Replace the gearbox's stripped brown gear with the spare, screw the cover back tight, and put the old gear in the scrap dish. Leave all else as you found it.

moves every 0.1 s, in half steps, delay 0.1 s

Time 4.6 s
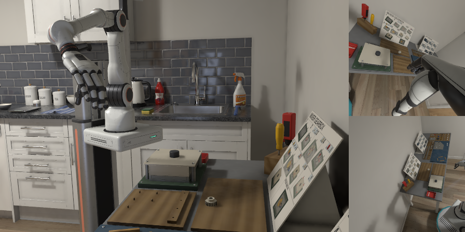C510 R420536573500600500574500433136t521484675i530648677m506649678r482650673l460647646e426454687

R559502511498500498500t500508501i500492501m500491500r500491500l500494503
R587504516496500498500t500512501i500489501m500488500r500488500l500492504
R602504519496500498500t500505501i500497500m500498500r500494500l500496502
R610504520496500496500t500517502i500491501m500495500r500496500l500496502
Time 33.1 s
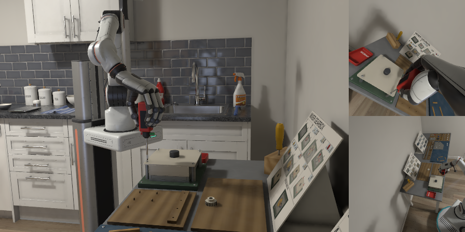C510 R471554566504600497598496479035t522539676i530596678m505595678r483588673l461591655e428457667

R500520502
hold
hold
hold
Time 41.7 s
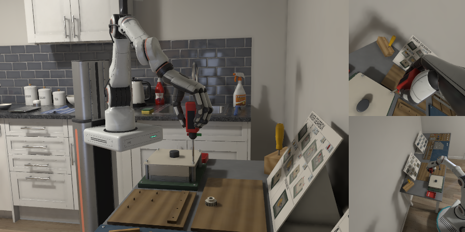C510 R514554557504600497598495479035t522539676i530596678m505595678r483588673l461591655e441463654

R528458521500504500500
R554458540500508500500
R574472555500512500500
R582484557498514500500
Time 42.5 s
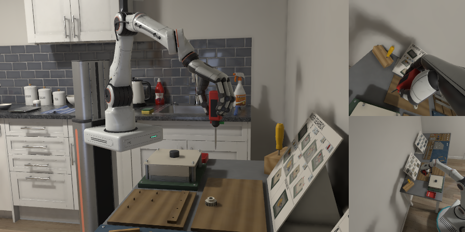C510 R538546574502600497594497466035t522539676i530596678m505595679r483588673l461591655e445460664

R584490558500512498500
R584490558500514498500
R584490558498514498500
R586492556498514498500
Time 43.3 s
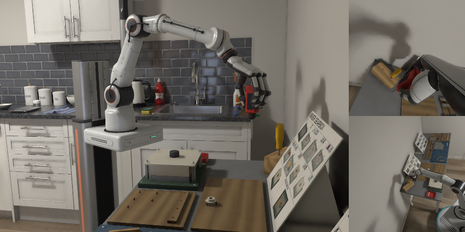C510 R577544598502600496585496447035t522539676i530596678m505595679r483588673l461591655e459463669

R596512527498510498500
R598516521498508498500
R595518517498508498500
R587518514498508498500
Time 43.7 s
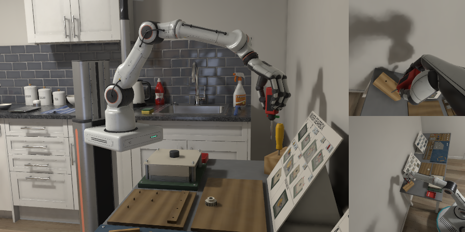C510 R599548604502600495580496440035t522539676i530596678m505595679r483588673l461591655e474471667

R567516509498506498500
R544514505500504496500
R518504502
R502498500
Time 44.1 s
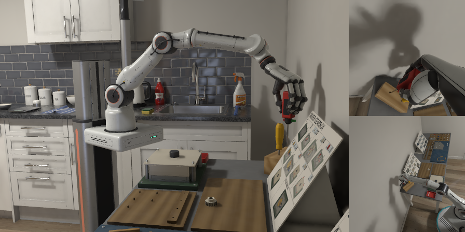C510 R614552607502600495577496436035t522539676i530596678m505595679r483588673l461591655e488483665

R496494500498500498500
hold
hold
hold
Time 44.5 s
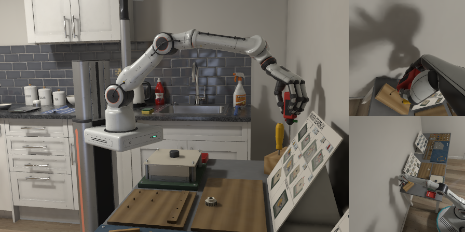C510 R615553607503600495577495436035t522539676i530596678m505595679r483588673l461591655e488483665

hold
R494494497
R492494497
R494494497
hold
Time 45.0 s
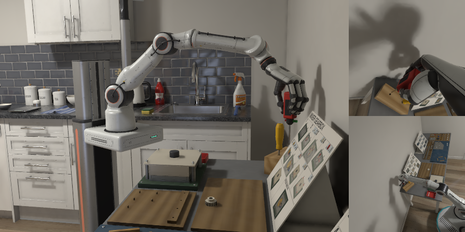C510 R615553606503600495577495436035t522539676i530596678m505595679r483588673l461591655e487483665

hold
hold
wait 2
R494508499
R492522497
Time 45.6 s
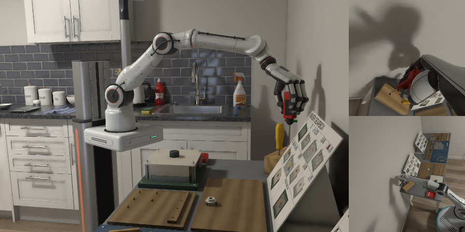C510 R615553606503600495577494436035t522539676i530596678m505595679r483588673l461591655e487483665

R492528497
R494526499
R496528502
R496534500
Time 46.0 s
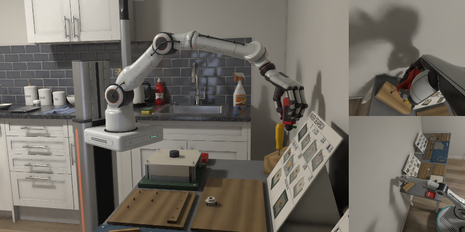C510 R614559606503600495577495436035t522539676i530596678m505595679r483588673l461591655e487483665

R496544500
R496548500
R496544500
R496534500
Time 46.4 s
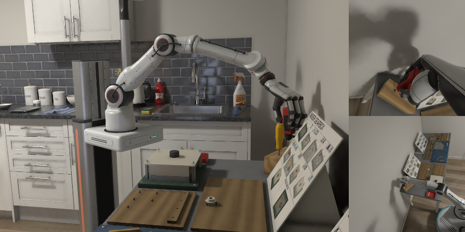C510 R614570606503600495577495436035t522539676i530596678m505595679r483588673l461591655e489484664

R496516500
hold
hold
hold
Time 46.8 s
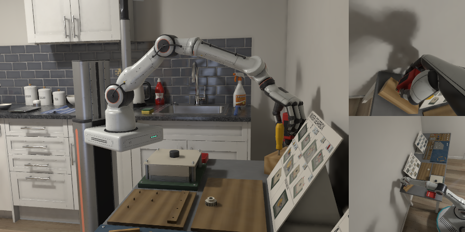C510 R614574606503600495577495436035t522539676i530596678m505595679r483588673l461591655e490485664

R498498502t502529491i499482495m500490496
R498500502t501510498i500494499m500497499
R496498500t500499500i500501500m500501500
R496496500t500499500i500501500m500501500r500502500l500502500
Rt500499500i500502500m500502500r500503500l500503500
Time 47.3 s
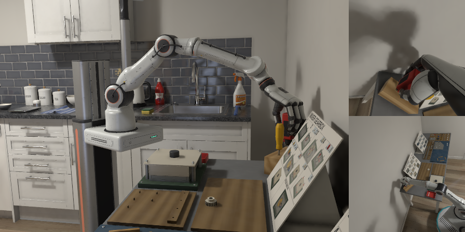C510 R614574606503600495577494436039t522537676i530597679m505597679r483588673l461591655e490485664

R498490500t500499500i500502500m500502500r500504500l500504500
R498468500t500495500i500505500m500505500r500507500l500507500
R496444500t500489500i500509499m500509499r500514500l500516500
R496418500t500489500i500509499m500510499r500514500l500517500
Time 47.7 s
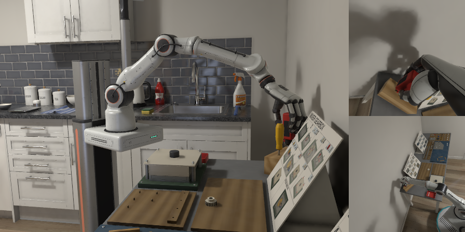C510 R614570606503600495577494436046t522533676i529601679m505601679r483595673l461598655e489485664

R494404499r500512500
R484402498
R466414494502496500500
R435458489502492502500
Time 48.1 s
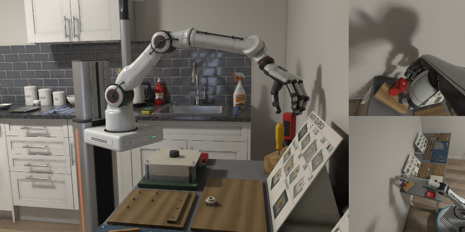C510 R612550605503600495577494437064t522524676i530609678m505609678r483609673l461612655e486481665

R407502482502490502500t499500500
R396526478502488502500
R394524478502488500500
R394526478502488500500
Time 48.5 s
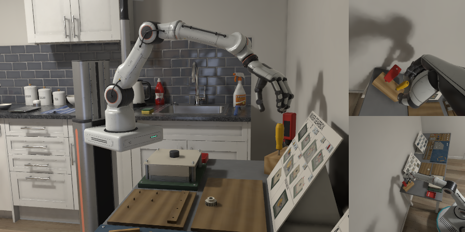C510 R593550601503600495582495443064t521524676i530609678m505609678r483609673l461612655e472470666

R394524478504488502500
R396524478504488504500
R396524478502488502500
R396526480502490502500
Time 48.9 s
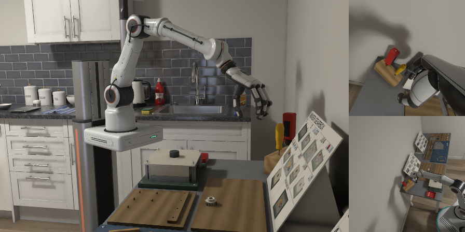C510 R571556597503600496587496452064t521524676i529609678m505609678r483609673l461612655e458463668

R396526480504490502500
R396526478504488504500
R396524478504488504500
R396524480502488502500
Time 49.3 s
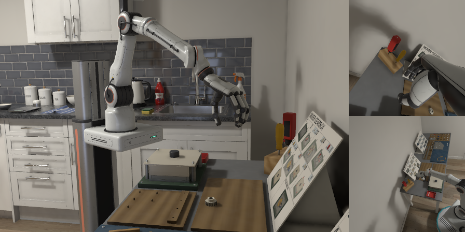C510 R549561592502600497591497459064t521524676i529609678m505609678r483609673l461612655e448459670

R398524481502488502500
R398526481504488502500
R398526481504488504500
R398526479502488504500
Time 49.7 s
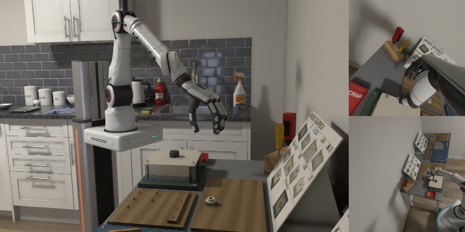C510 R526567587502600498595497468064t521524676i529609678m505609678r483609673l461612655e440457671

R399524481502488502500
R399526481504488502500
R407524482504490504500
R431528486504492504500
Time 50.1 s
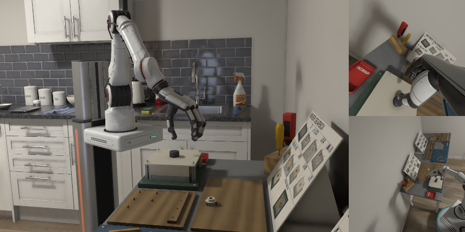C510 R505572583502600499597498477064t521524676i529609678m505609678r483609673l461612655e436457669

R458528493
R480518496502498504500
R494506499
hold
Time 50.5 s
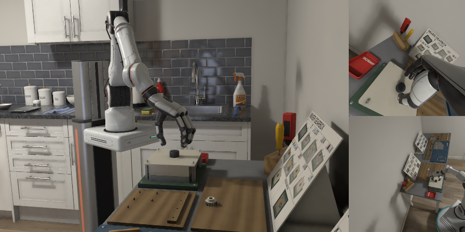C510 R497577581501600500598499479064t521524676i529609678m505609678r483609673l461612655e435458666

hold
hold
hold
R502498502
R502500504
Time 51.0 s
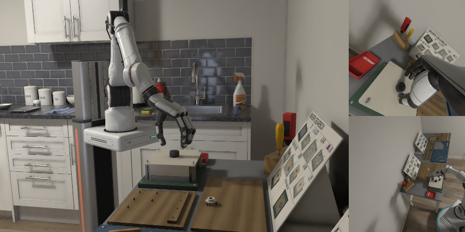C510 R497577581500600500598500479064t521524676i529609678m505609678r483609673l461612655e435458666

hold
R500500502
hold
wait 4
R498518500t500505500i500495500m500495500r500495500l500495500
